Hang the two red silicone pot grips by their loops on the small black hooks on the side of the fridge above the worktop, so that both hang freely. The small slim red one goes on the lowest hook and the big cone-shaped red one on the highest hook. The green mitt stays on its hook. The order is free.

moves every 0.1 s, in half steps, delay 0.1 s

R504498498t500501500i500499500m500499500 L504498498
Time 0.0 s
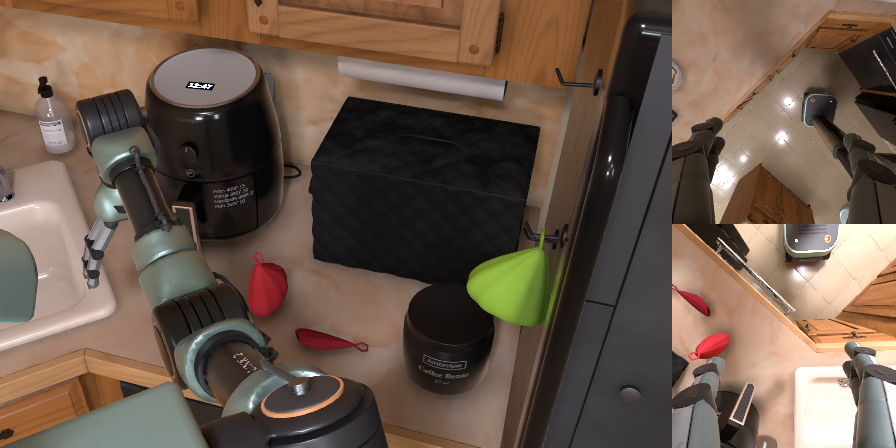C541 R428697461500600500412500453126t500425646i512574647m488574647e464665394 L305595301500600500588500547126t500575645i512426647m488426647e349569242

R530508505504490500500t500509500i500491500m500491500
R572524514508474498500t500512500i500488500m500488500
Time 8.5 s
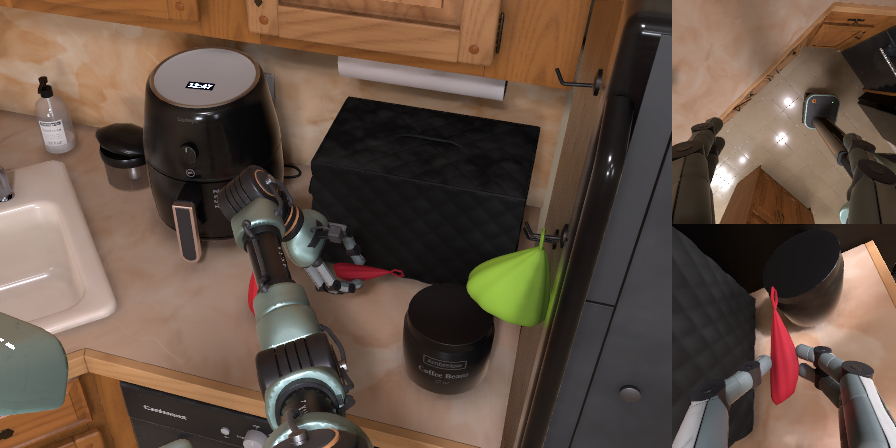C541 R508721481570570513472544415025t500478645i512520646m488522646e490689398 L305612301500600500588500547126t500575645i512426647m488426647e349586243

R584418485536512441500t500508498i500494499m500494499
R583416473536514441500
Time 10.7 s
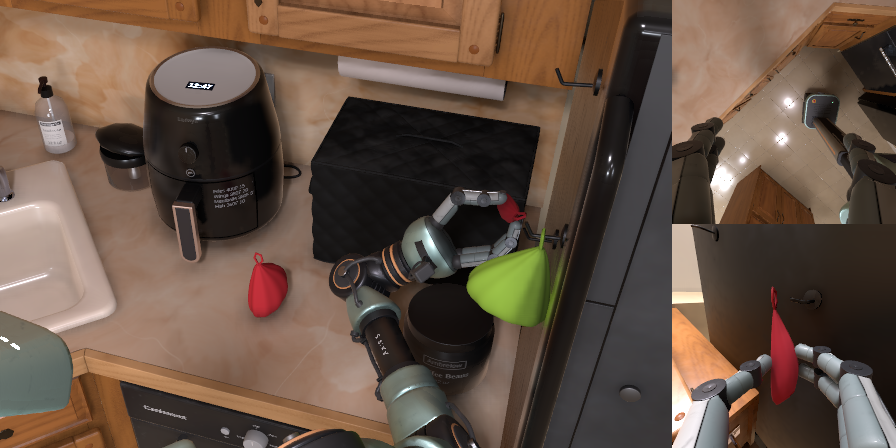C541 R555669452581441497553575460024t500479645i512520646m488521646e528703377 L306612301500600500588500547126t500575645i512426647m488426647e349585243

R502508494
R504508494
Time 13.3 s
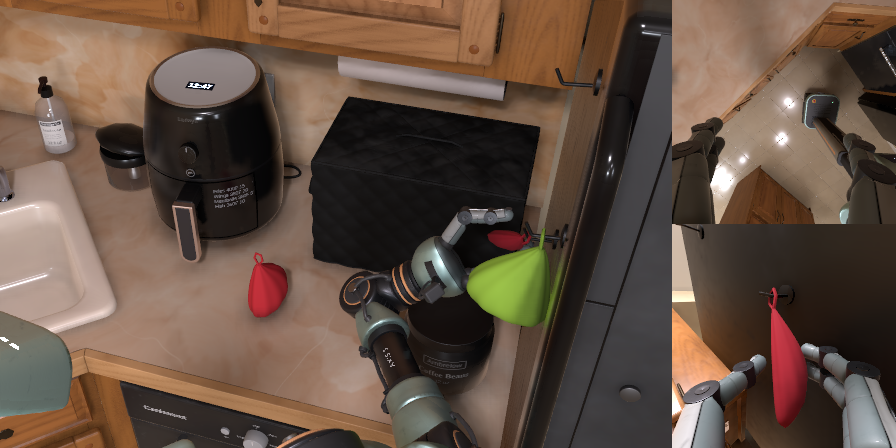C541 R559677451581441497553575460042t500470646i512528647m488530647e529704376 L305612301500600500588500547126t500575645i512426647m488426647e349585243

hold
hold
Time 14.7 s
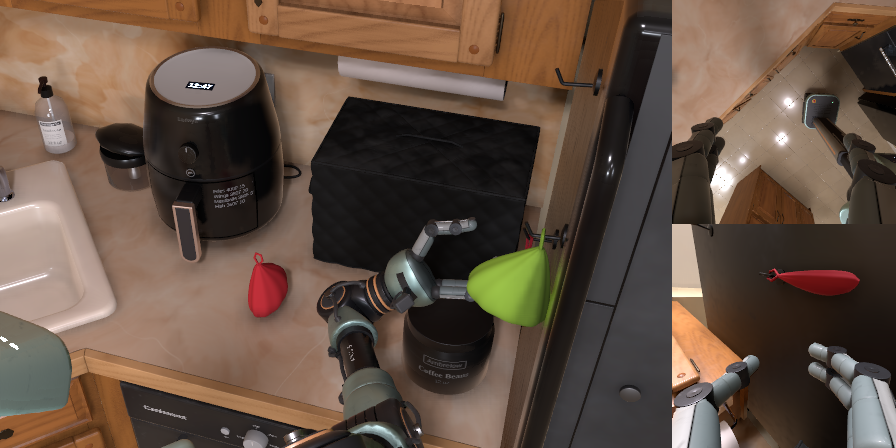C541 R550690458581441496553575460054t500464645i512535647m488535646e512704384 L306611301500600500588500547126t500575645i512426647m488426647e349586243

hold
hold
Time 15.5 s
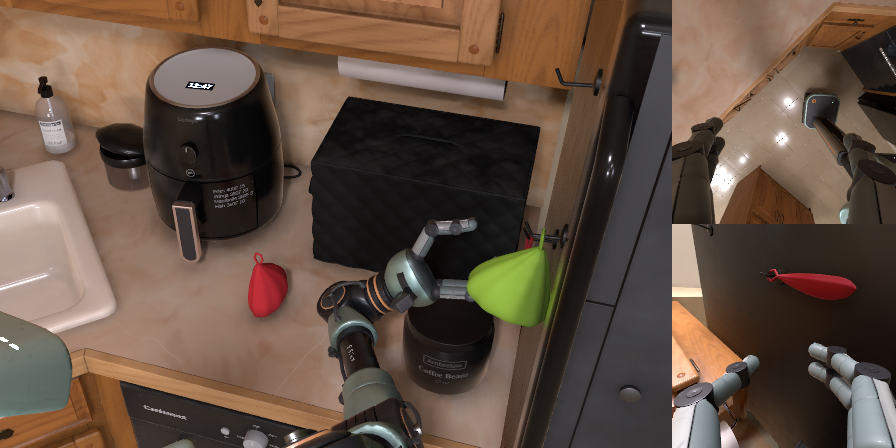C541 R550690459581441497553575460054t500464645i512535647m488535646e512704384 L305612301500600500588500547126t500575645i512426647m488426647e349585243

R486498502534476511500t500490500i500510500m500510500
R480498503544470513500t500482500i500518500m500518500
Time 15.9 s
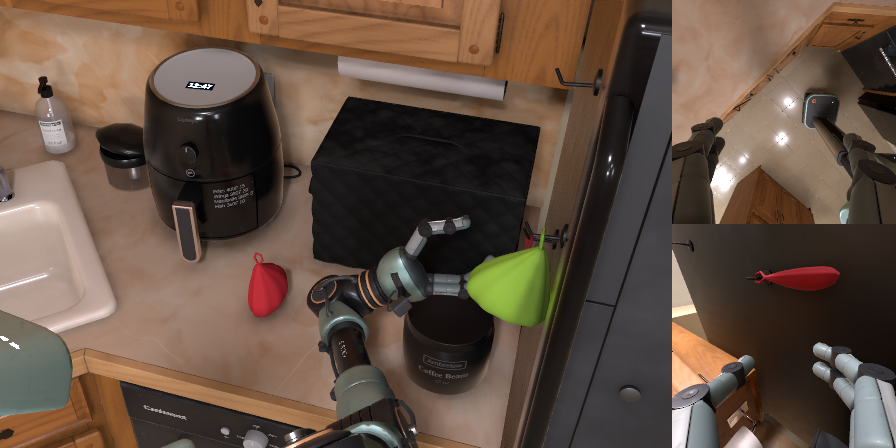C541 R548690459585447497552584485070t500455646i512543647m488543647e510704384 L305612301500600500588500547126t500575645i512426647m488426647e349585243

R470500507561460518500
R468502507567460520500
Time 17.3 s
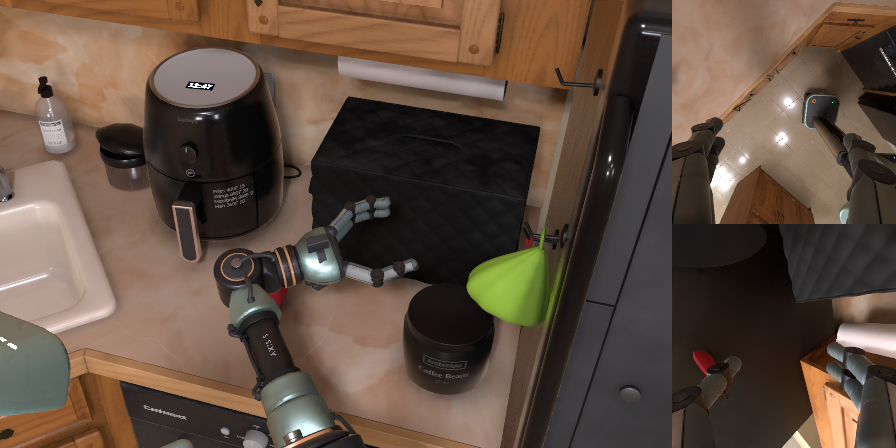C541 R519694470594492532467472590094t500444646i512555647m488555647e495710378 L305612301500600500588500547126t500575645i512426647m488426647e349585243

R452500512570472546500
R454500512568474548500
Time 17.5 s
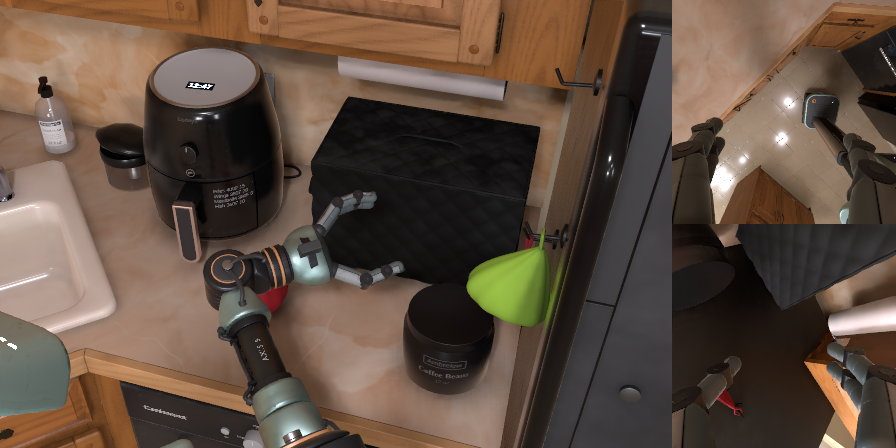C541 R514695472591497541464445576094t500444646i512555647m488555647e493711377 L305612301500600500588500547126t500575645i512426647m488426647e349585243

R452498512566476552500
R450496512566476554500
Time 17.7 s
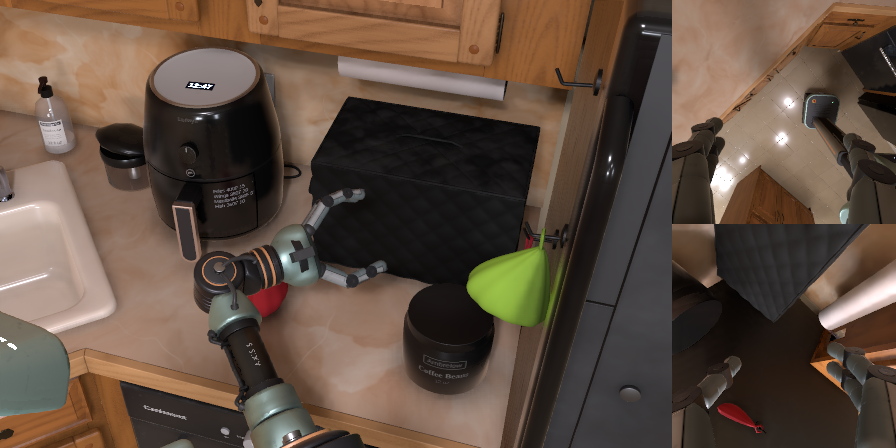C541 R509695473587501549469423556094t500444646i512555647m488555647e491713375 L305612301500600500588500547126t500575645i512426647m488426647e349585243

R450496512564476556500
R452496510560478556500
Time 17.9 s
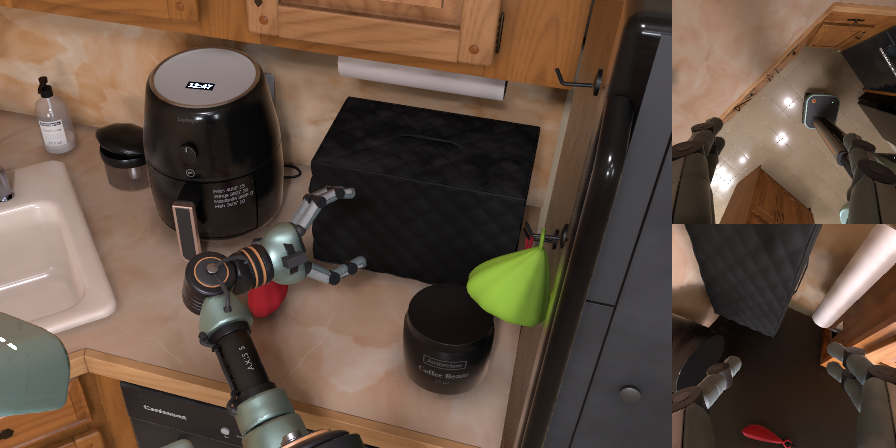C541 R503695475582505558483407533094t500444646i512555647m488555647e490714373 L305612301500600500588500547126t500575645i512426647m488426647e349585243

R450492510560478558500
R448490508556480560500
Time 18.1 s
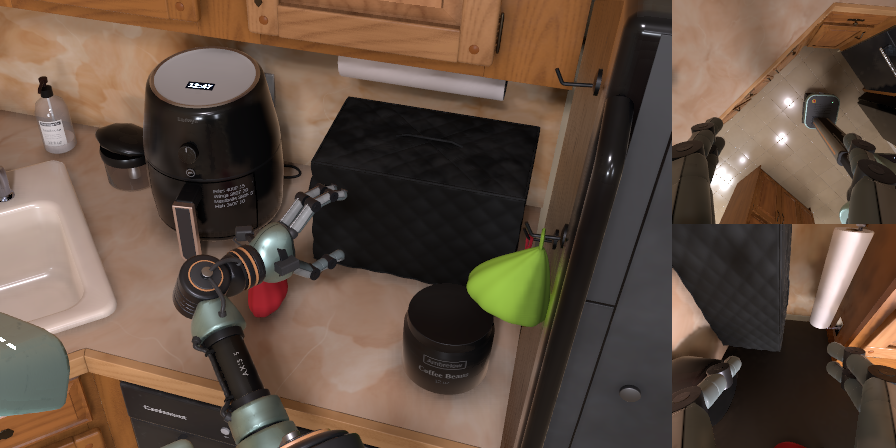C541 R497695476575508566502401510094t500444646i512555647m488555647e488715371 L305612301500600500588500547126t500575645i512426647m488426647e349585243

R448490508554478564500
R448486506552478566500
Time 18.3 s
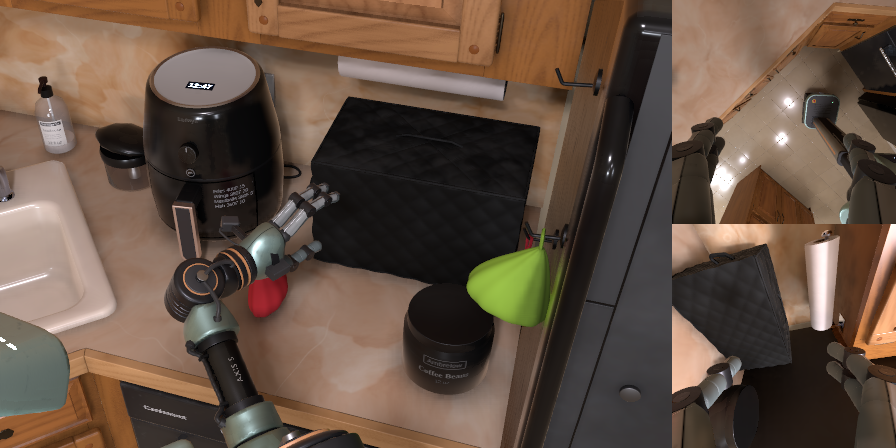C541 R491694478568509573523403490094t500444646i512555647m488555647e486715369 L305612301500600500588500547126t500575645i512426647m488426647e349585243

R448486506550480568500
R448484504548480568500
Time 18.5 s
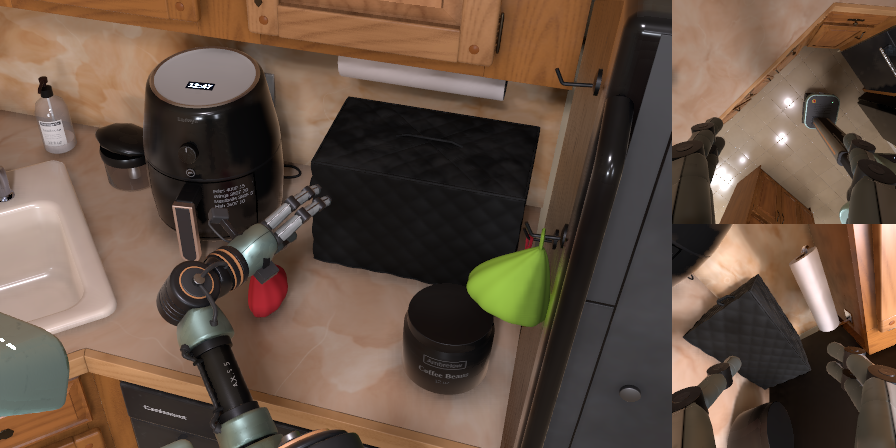C541 R485692479559510580547416475094t500444646i512555647m488555647e485716367 L305612301500600500588500547126t500575645i512426647m488426647e349585243

R448484504544478569500
R450484502540478569500
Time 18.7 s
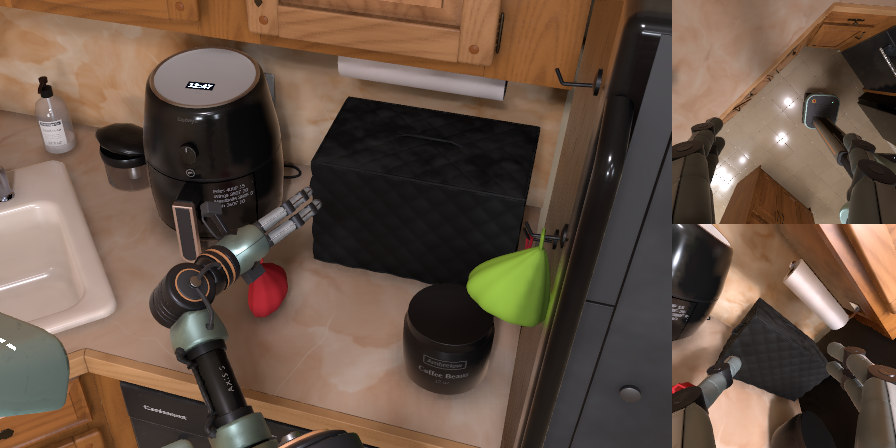C541 R479691479551509585568436466094t500444646i512555647m488555647e484717365 L305612301500600500588500547126t500575645i512426647m488426647e349585243

R454482502534480565500
R458484501530482561500
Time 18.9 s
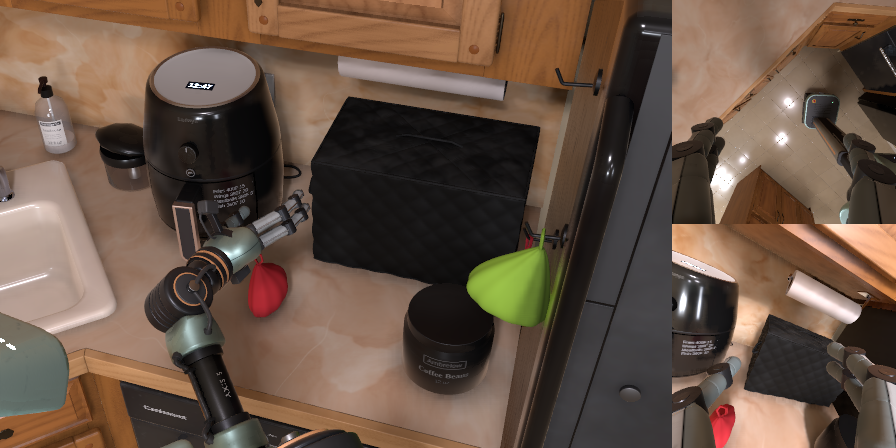C541 R473689480542507590584461464094t500444646i512555647m488555647e483718363 L305612301500600500588500547126t500575645i512426647m488426647e349585243

R466486501524484551500
R482492499515490530500
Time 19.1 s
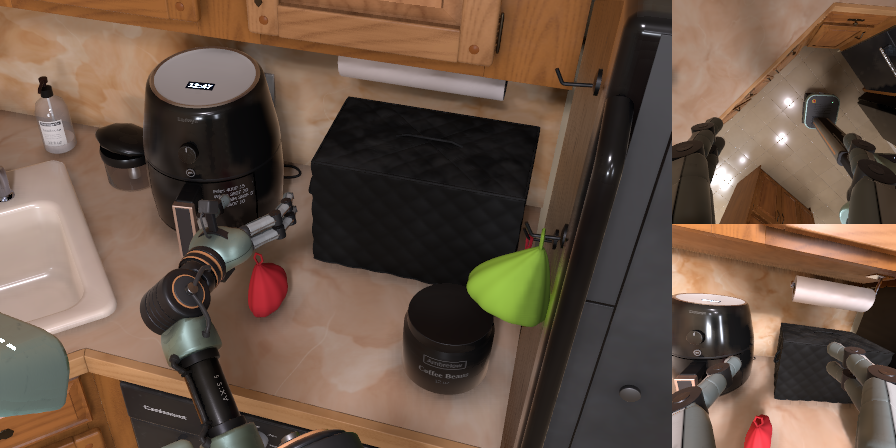C541 R468688480534506594593486467094t500444646i512555647m488555647e482718362 L305612301500600500588500547126t500575645i512426647m488426647e349585243

R496496498
hold
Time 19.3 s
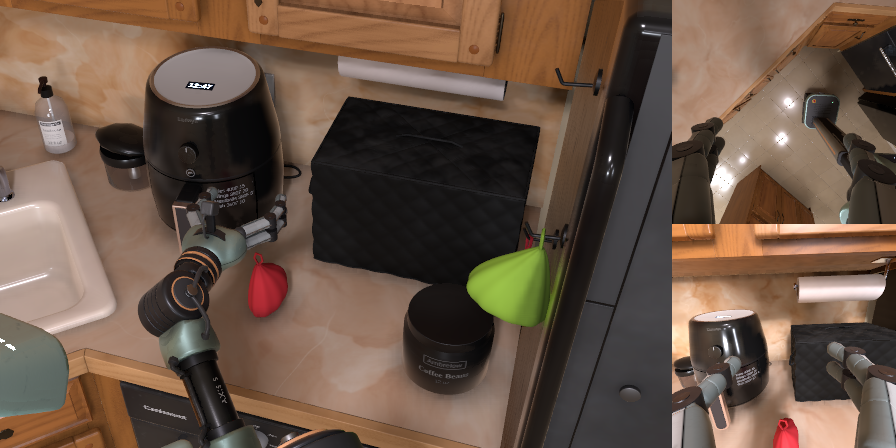C541 R465687480530504595595499470094t500444646i512555647m488555647e482718361 L305612301500600500588500547126t500575645i512426647m488426647e349585243

R502498500500500500500
hold
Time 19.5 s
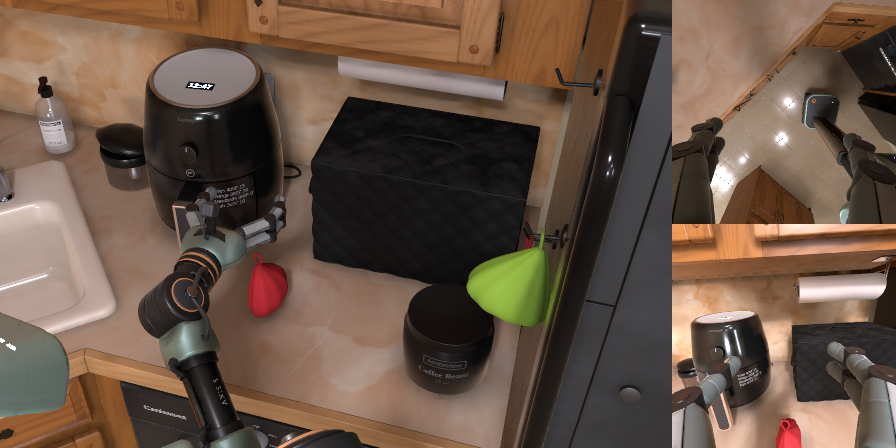C541 R465687480530504595596500470094t500444646i512555647m488555647e482718361 L305612301500600500588500547126t500575645i512426647m488426647e349585243

R502504498 L504504498
R504514498e500514502 L504514498e500514502
R504526498e498528502 L504524498e502526504
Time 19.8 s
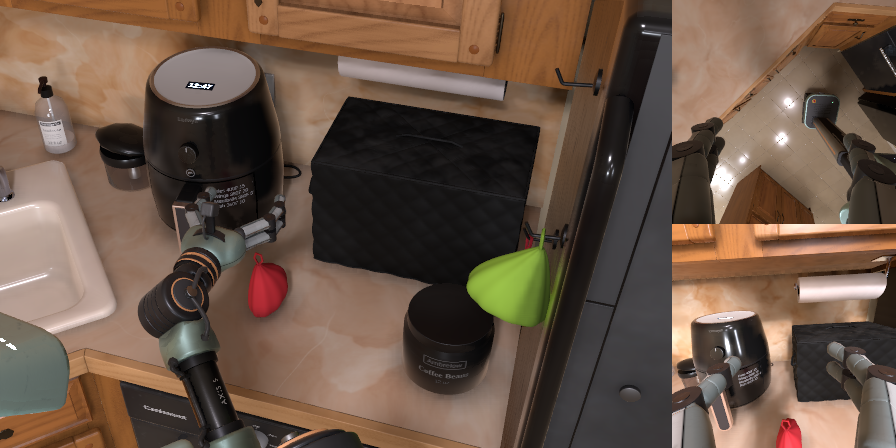C541 R465687480530504595596500470094t500444646i512555647m488555647e482718361 L305612301500600500588500547126t500575645i512426647m488426647e349586242

R504536500e498538504 L502534498e502536504
R502542500e498540502 L502542500e498542500
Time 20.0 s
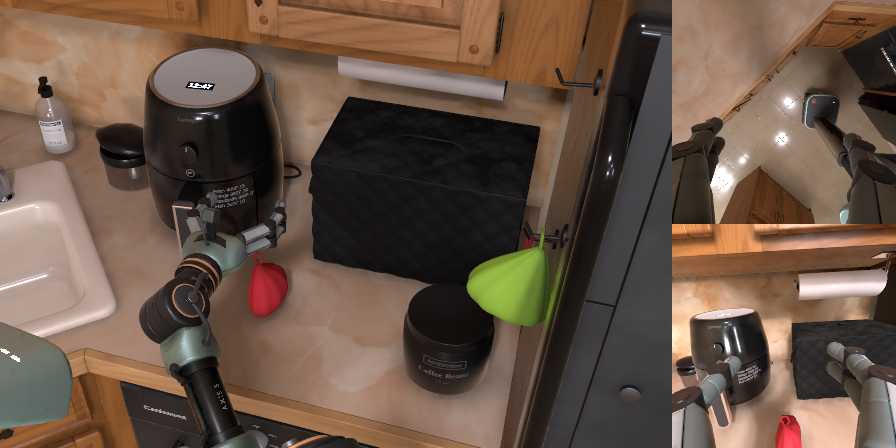C541 R465690480530504595596500470094t500444646i512555647m488555647e482721361 L305615301500600500588500547126t500575645i512426647m488426647e349589242

R502552500e500544498 L504552500e494548496
R502546498e500542498 L504546498e498544498
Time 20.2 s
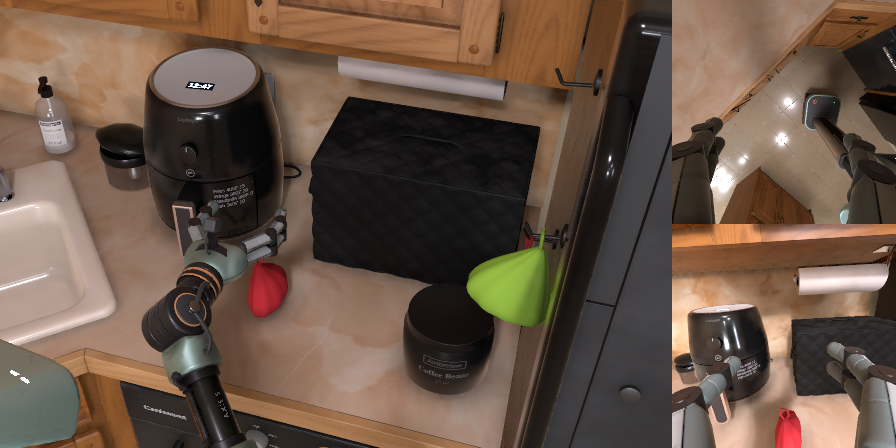C541 R465695480530504595596500470094t500444646i512555647m488555647e482726361 L305620301500600500588500547126t500575645i512426647m488426647e349593242

R504540498e500540500 L504540498e500540502
R504540498e500540502 L504538498e500540502
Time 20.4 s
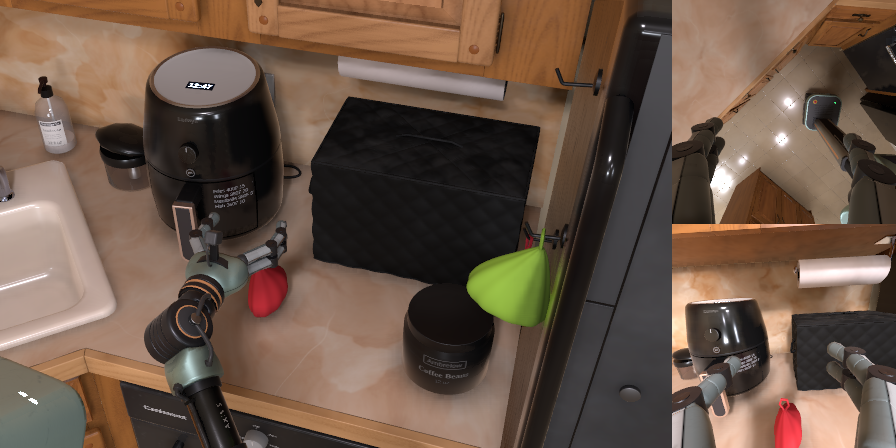C541 R465700481530504595596500470094t500444646i512555647m488555647e482730360 L305625301500600500588500547126t500575645i512426647m488426647e348598242

R504540500e498540502 L504538498e500540504
R502540500e498542502 L504538498e500540504
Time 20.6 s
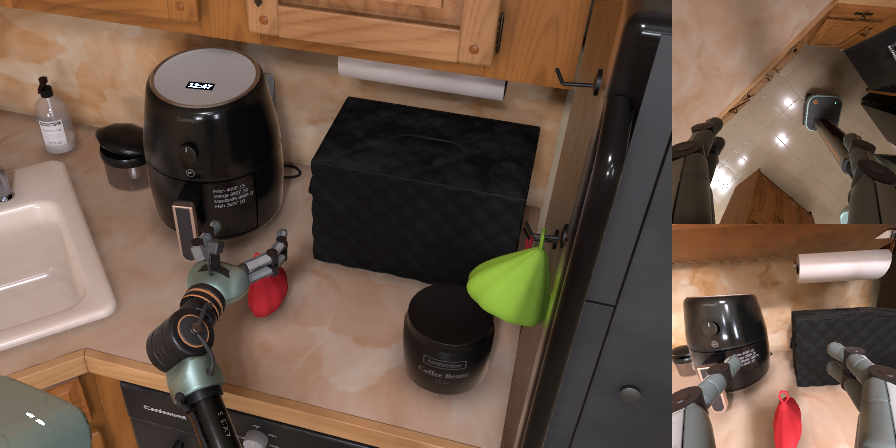C541 R465705480530504595596500470094t500444646i512555647m488555647e482735360 L305630301500600500588500547126t500575645i512426647m488426647e348603242

R502540498e498542502 L504542500e500542502
R502538498e498540502 L502538500e500540504
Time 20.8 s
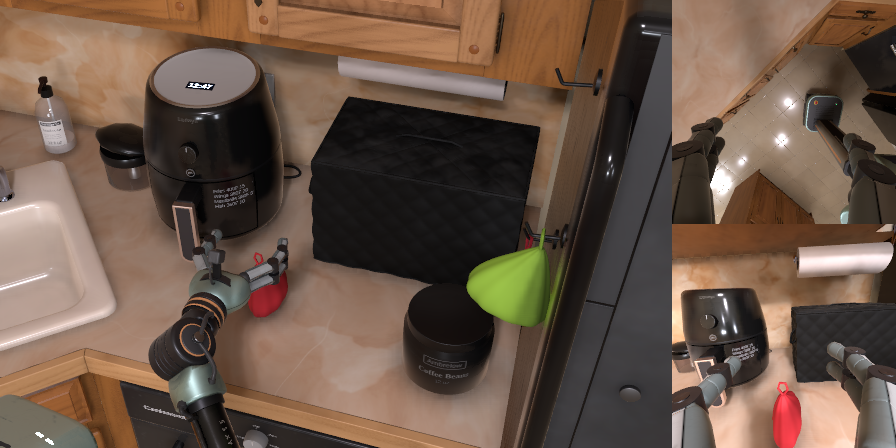C541 R465709480530504595596500470094t500444646i512555647m488555647e482739361 L305634301500600500588500547126t500575645i512426647m488426647e348607242

R504540498e500542502 L502538498e500540502
R504540500e500542502 L504540498e500542502
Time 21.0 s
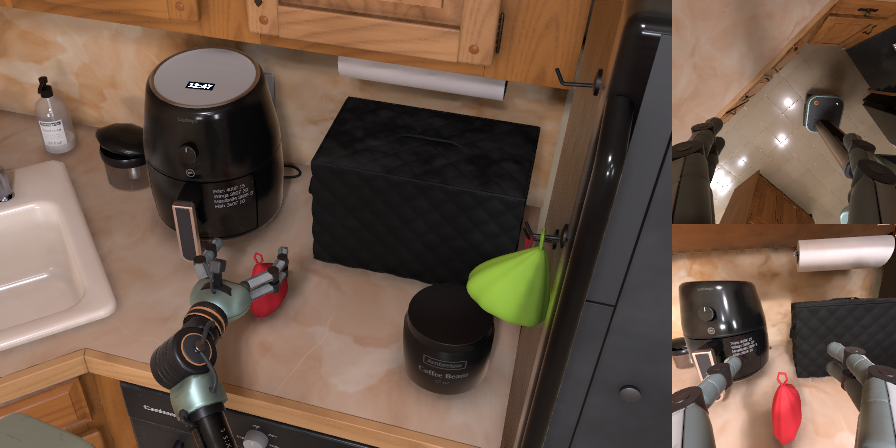C541 R465714480530504595596500470094t500444646i512555647m488555647e482744360 L305639301500600500588500547126t500575645i512426647m488426647e348612242

R504542500e500542502 L504540498e500542502
R502540500e498542502 L504538498e500540502
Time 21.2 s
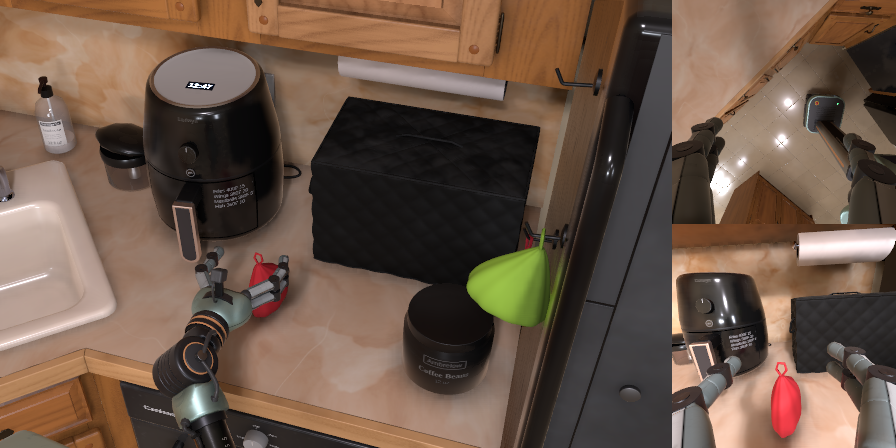C541 R465718480530504595596500470094t500444646i512555647m488555647e482748360 L305643301500600500588500547126t500575645i512426647m488426647e348616242

R502540498e498540500 L504540498e500540502
R502538498e498540500 L504538500e500540502
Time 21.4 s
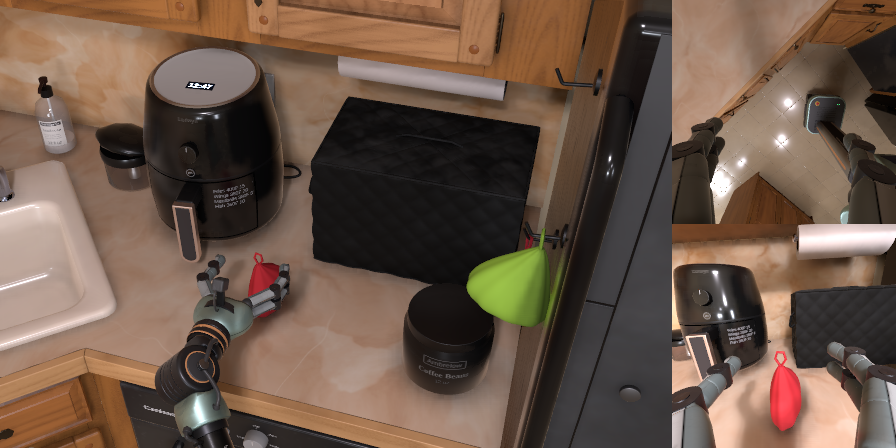C541 R465723481530504595596500470094t500444646i512555647m488555647e482753361 L305648301500600500588500547126t500575645i512426647m488426647e348621242

R502538498e498540500 L502538500e500540502
R502538500e498540502 L502538498e500540502
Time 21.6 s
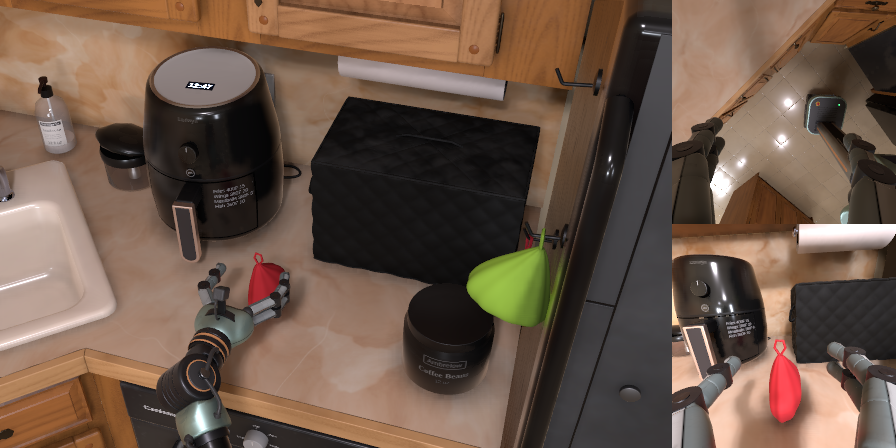C541 R465727480530504595596500470094t500444646i512555647m488555647e482757360 L305652301500600500588500547126t500575645i512426647m488426647e348625242

R504540500e500542502 L504538498e500540502
R504534500e498540504 L504534498e502538506
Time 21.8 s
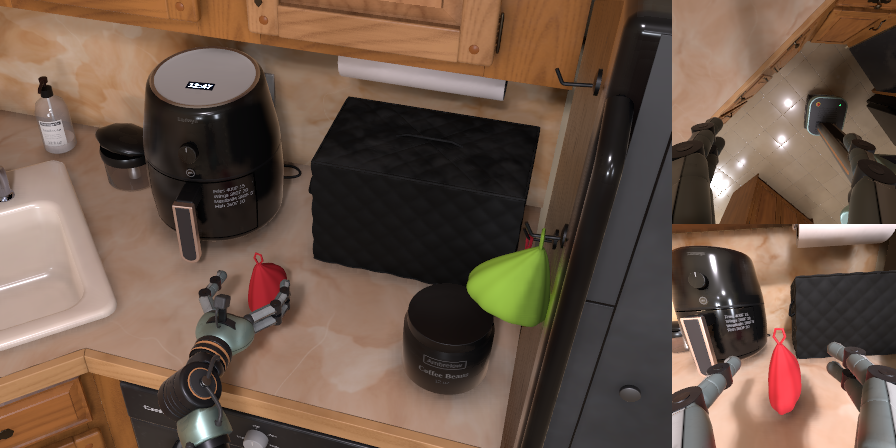C541 R465731480530504595596500470094t500444646i512555647m488555647e482762360 L305657301500600500588500547126t500575645i512426647m488426647e348630242

R502524498e496536504 L504524500e506530510
R502512498e496522504 L504512500e504516508
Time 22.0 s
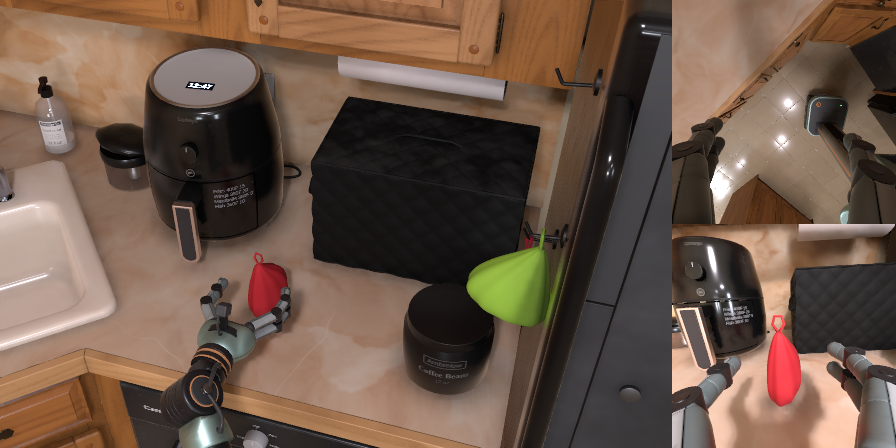C541 R465736480530504595596500470094t500444646i512555647m488555647e482766361 L305661301500600500588500547126t500575645i512426647m488426647e349634242

hold
hold
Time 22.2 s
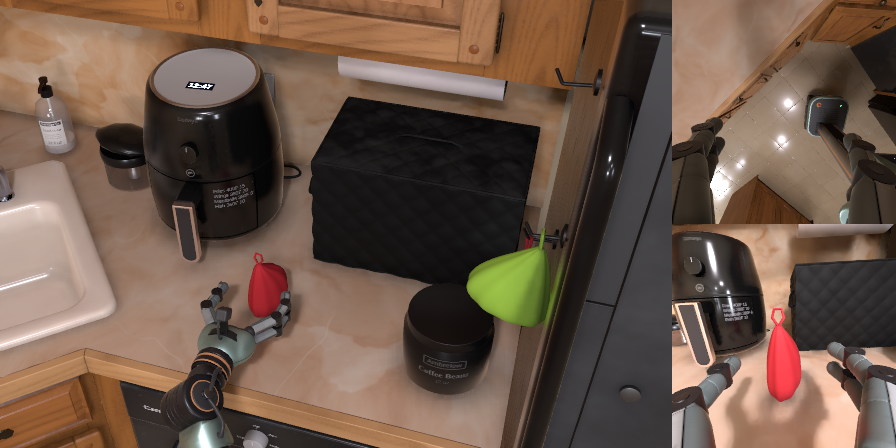C541 R465737480530504595596500470094t500444646i512555647m488555647e481769361 L305662301500600500588500547126t500575645i512426647m488426647e349636243

hold
L502500498
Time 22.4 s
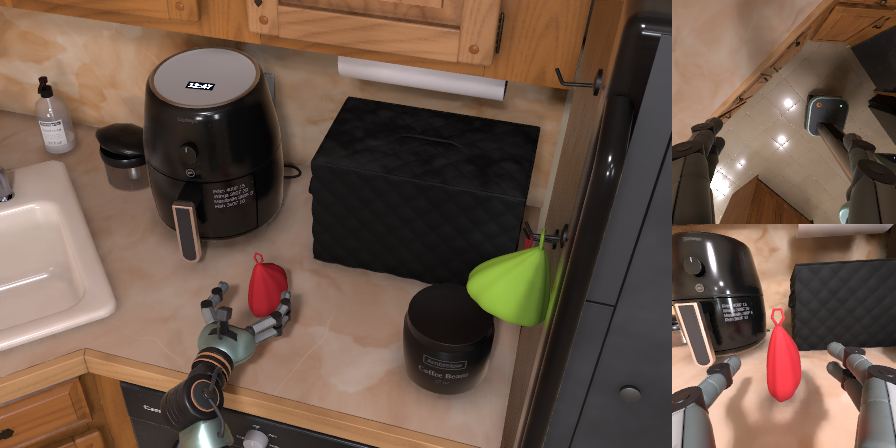C541 R465737480530504595596500470094t500444646i512555647m488555647e481769361 L305662301500600500588500547126t500575645i512426647m488426647e349636243

hold
R504504510t500508500i500493500m500492500
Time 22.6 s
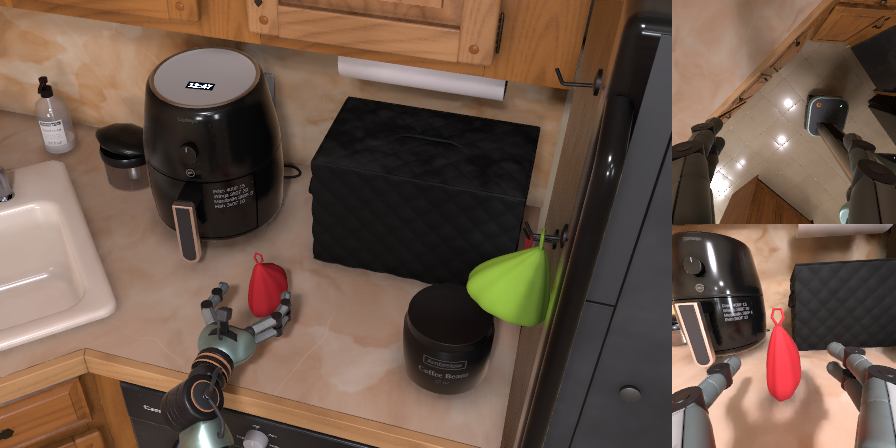C541 R465737480530504595596500470094t500444646i512555647m488555647e481769361 L305662301500600500588500547126t500575645i512426647m488426647e349636243

R507510532500496500500t500502500i500499500m500499500
R512514548500494500500t500505500i500497500m500496500
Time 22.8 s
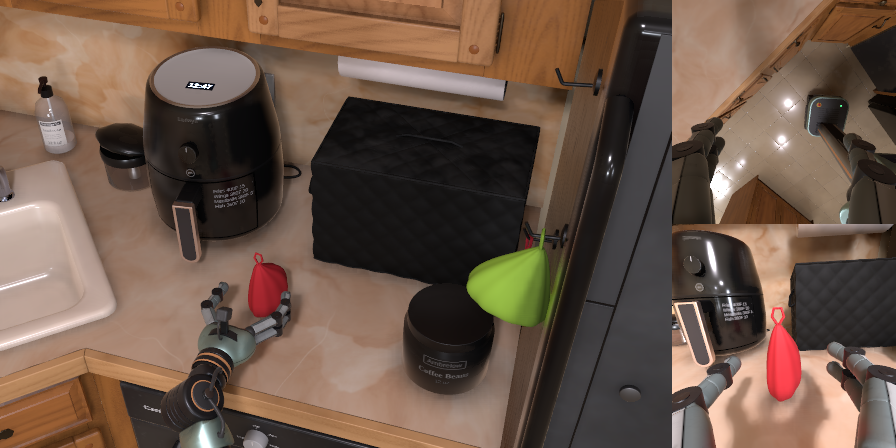C541 R465738481530504595596500470092t500445646i512554647m488554647e482769362 L305662301500600500588500547126t500575645i512426647m488426647e349636243

R516516550i500496500m500495500
R515514542500498502500m500495500
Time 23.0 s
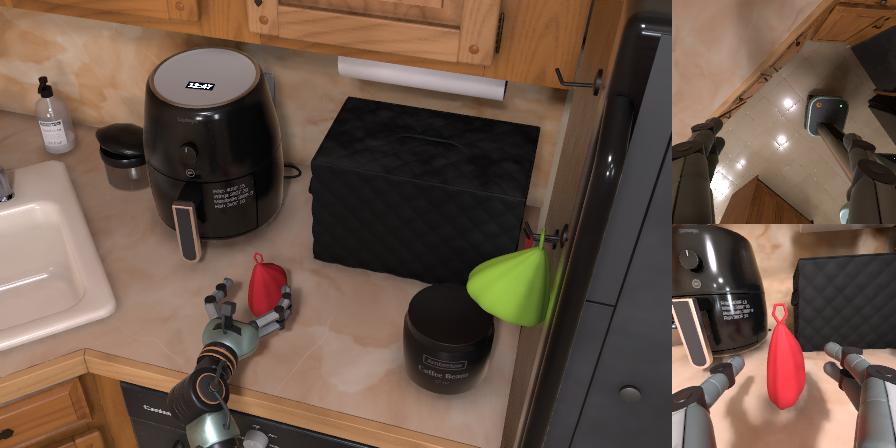C541 R466739486527504596596500473087t500447646i512552647m488552647e484768365 L305662301500600500588500547126t500575645i512426647m488426647e349636243

R513512530t500502500i500496500m500495500
R509506520t500503500i500495500m500496500
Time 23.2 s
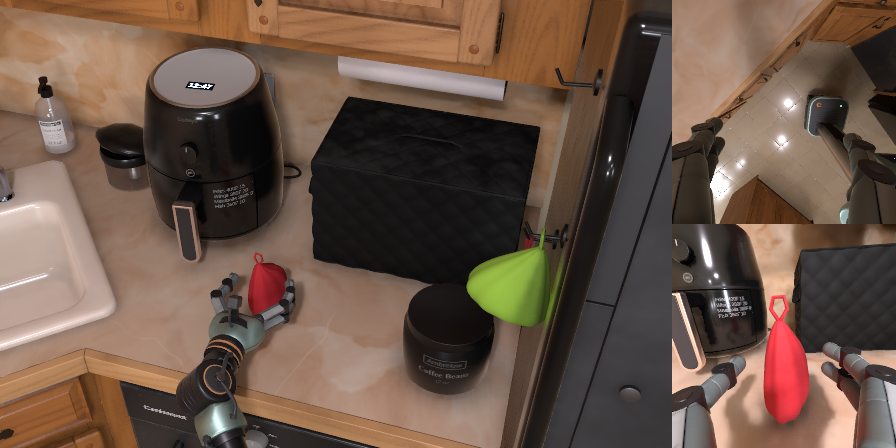C541 R467741491527504596596500473082t500449646i512549647m488548647e486766369 L305662301500600500588500547126t500575645i512426647m488426647e349636243

Rt500503500
R502500502t500503500
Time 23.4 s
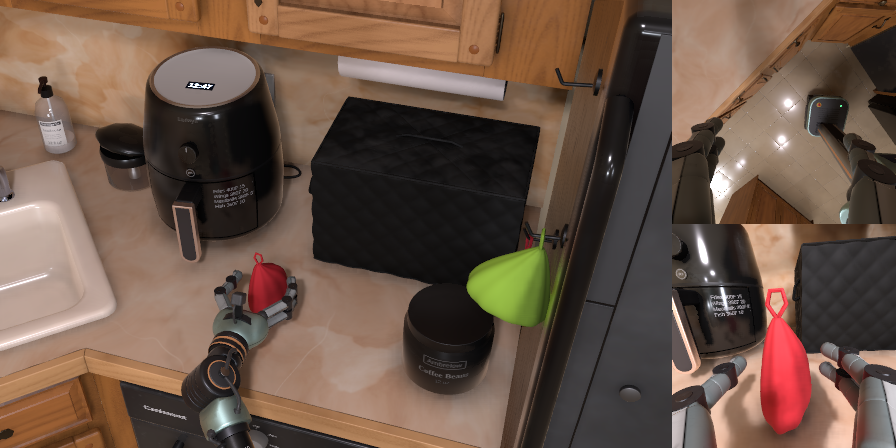C541 R468742494527504596596500473079t500450646i512547647m488546647e487765370 L305662301500600500588500547126t500575645i512426647m488426647e349636243

Rt500499500i500499500
Rt500503500i500497500m500496500
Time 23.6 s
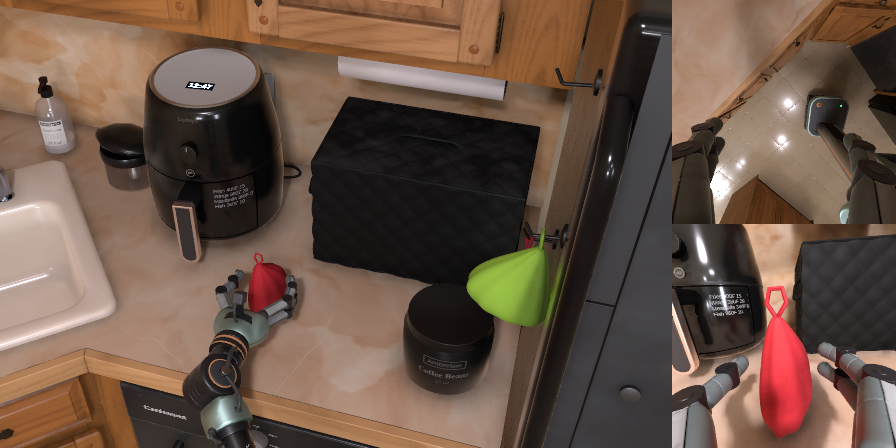C541 R468742494527504596596501473075t500452646i512545647m488545647e487765371 L305662301500600500588500547126t500575645i512426647m488426647e349636243

R502498498t500504500i500495500m500495500
Rm500495500
Rt500504500i500495500m500495500
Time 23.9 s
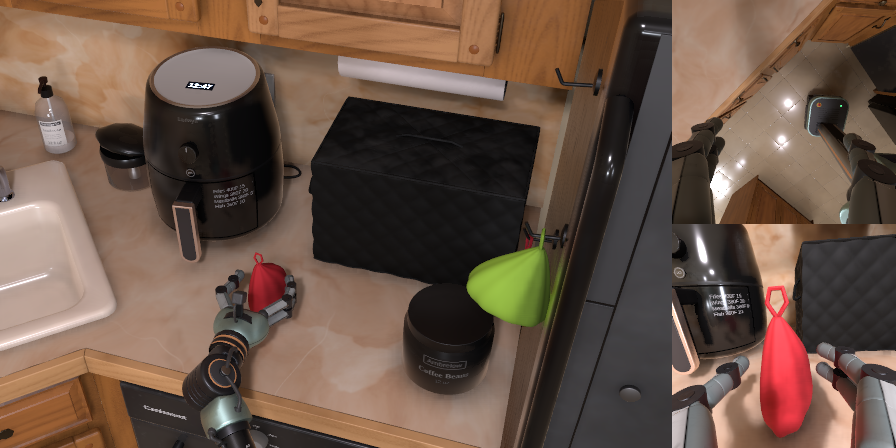C541 R468742494527504596596501473071t500454646i512543647m488542647e487765371 L305662301500600500588500547126t500575645i512426647m488426647e349636243

Rt500505500i500495500m500495500
Ri500495500m500495500
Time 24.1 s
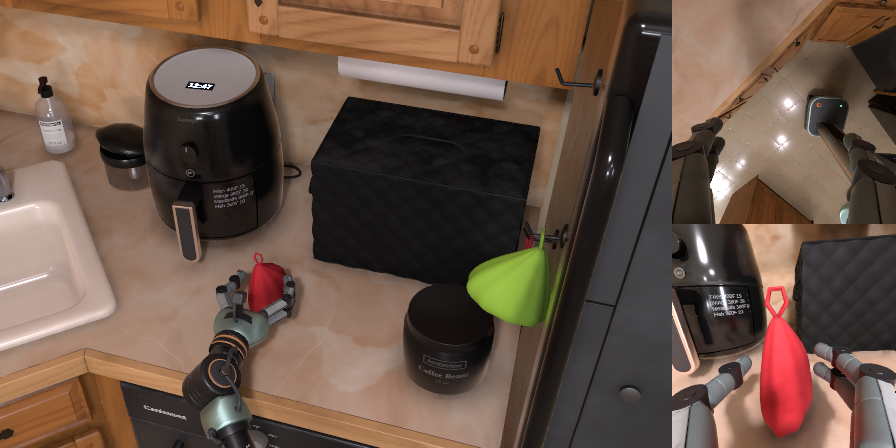C541 R468742494527504596596501473066t500456646i512540647m488540647e487765371 L305662301500600500588500547126t500575645i512426647m488426647e349636243

Rt500505500i500495500m500495500
Rt500505500i500495500m500495500
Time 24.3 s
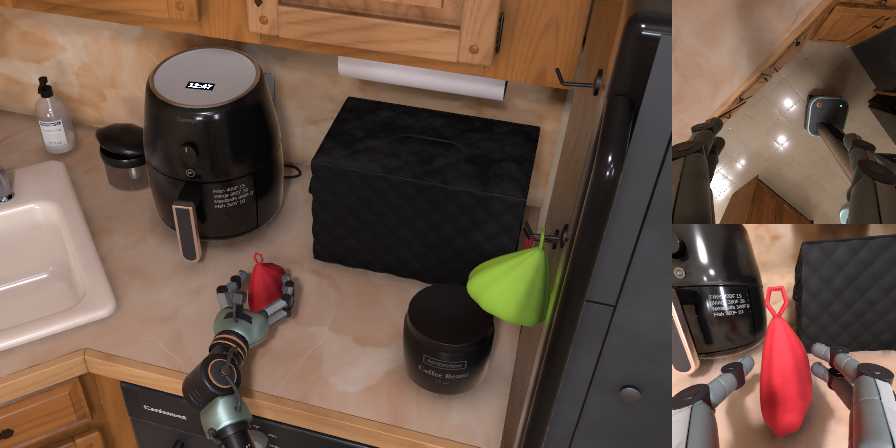C541 R468742494527504596596501473060t500459646i512537647m488537647e487765371 L305662301500600500588500547126t500575645i512426647m488426647e349636243

Rt500505500i500495500m500495500
Rt500505500i500495500m500499500
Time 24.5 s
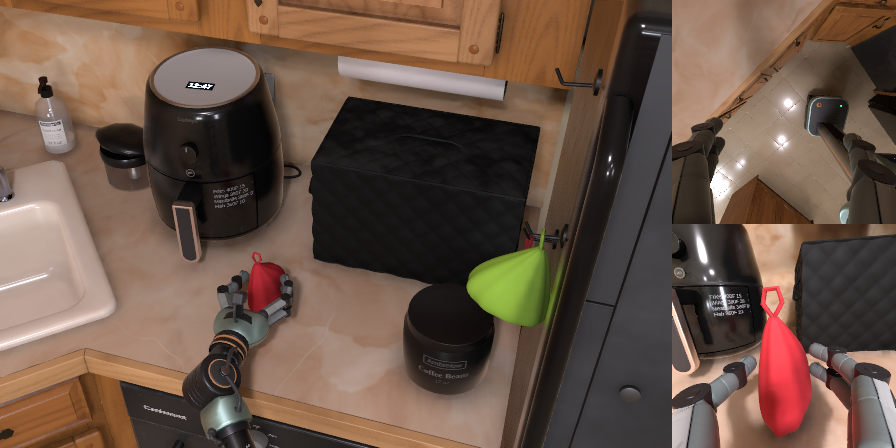C541 R468742494527504596596500473055t500462646i512534647m488535647e487765371 L305662301500600500588500547126t500575645i512426647m488426647e349636243

Rt500505500i500495500m500501500
Rt500505500i500495500
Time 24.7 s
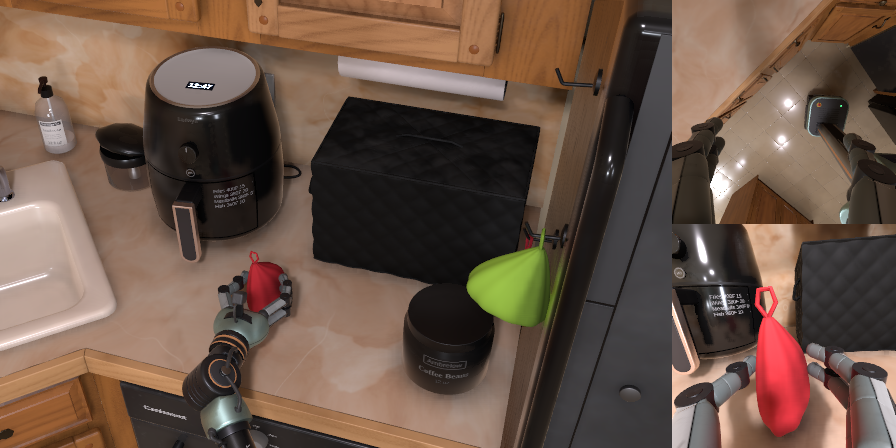C541 R468742494527504596596500473051t500464646i512532647m488533647e487765371 L305662301500600500588500547126t500575645i512426647m488426647e349636243

Rt500500499i500494500
Rt500501500i500499500m500499500
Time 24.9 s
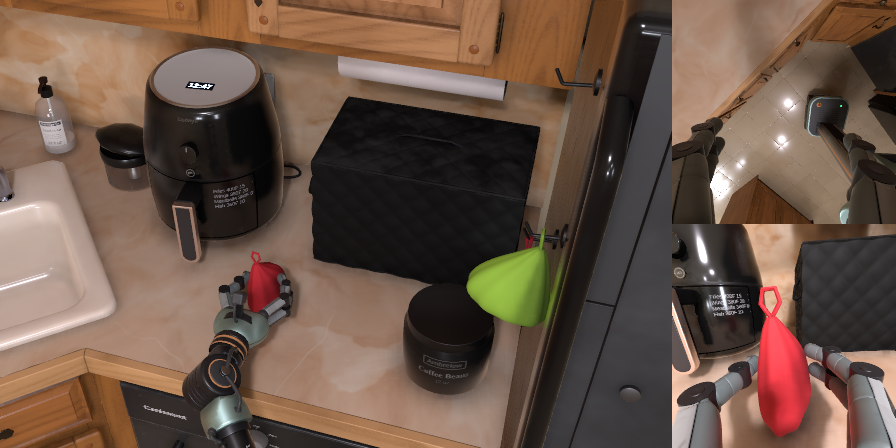C541 R468742494527504596596500473048t500467646i512529647m488535647e487765371 L305662301500600500588500547126t500575645i512426647m488426647e349636243

Rt500505499i500497499m500496499
Rt500509499i500496499m500494499
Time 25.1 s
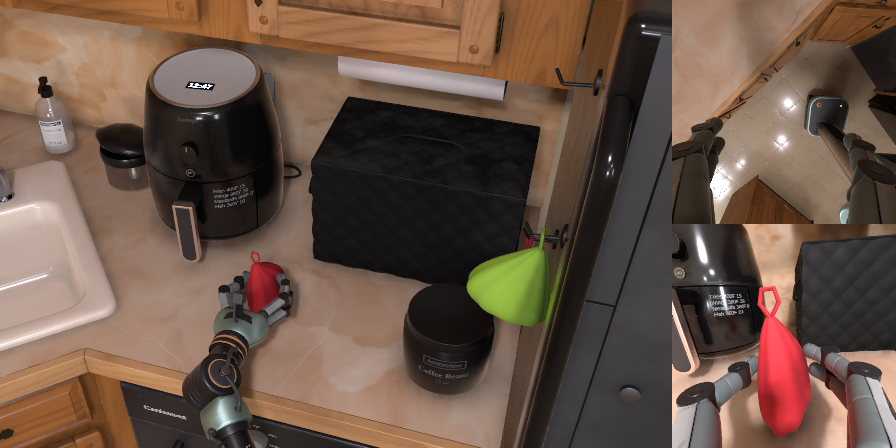C541 R468742494527504596596501473048t500466645i512528647m488535647e487765371 L305662301500600500588500547126t500575645i512426647m488426647e349636243

Rt500510498i500493498m500493499
R502492498
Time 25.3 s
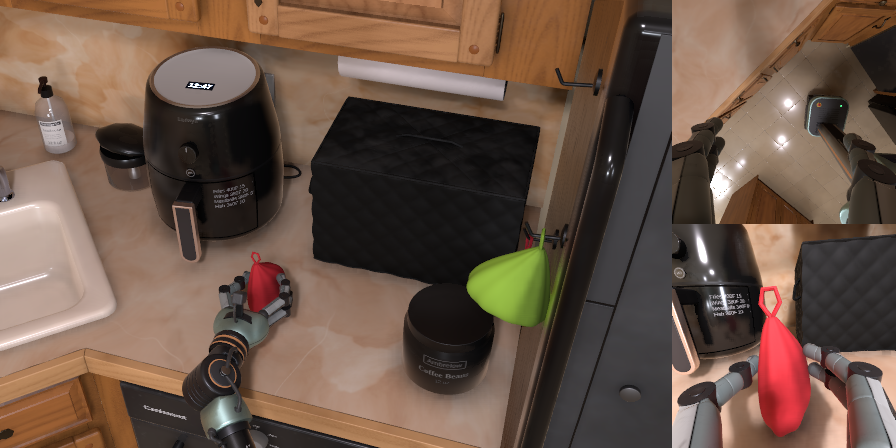C541 R468742494527504596596501473046t500468645i512528647m488534646e487765371 L305662301500600500588500547126t500575645i512426647m488426647e349636243

R502480498t500509498i500492498m500492499
R502462500
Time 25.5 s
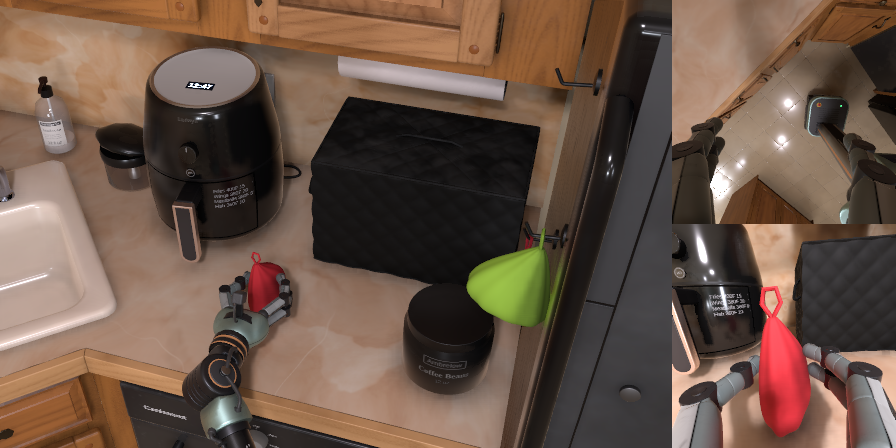C541 R468742494527504596596500473044t500469645i512528647m488533646e487765371 L305662301500600500588500547126t500575645i512426647m488426647e349636243

R502448500
R502450498
